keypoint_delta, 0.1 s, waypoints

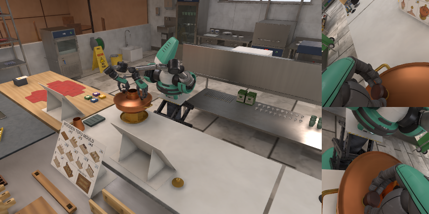R -322 749 1666, 0 100 0, 96 0 28, 27, tips 15 24 125, 24 66 126, 6 67 126, -10 40 66, -21 40 59. L -157 748 1535, 0 100 -1, -76 0 65, 27, tips 16 -25 125, 24 -66 126, 6 -68 125, -10 -40 66, -22 -39 59. Base. Camera 981, 0 48 88, 100 0 0

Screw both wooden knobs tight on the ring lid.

R499500499517500508484500494t502522494i499492497m500490496r500500497l500500497 L500500500514501491485501511t501481494i499507497m499509497r500500497l501500497 B500500500
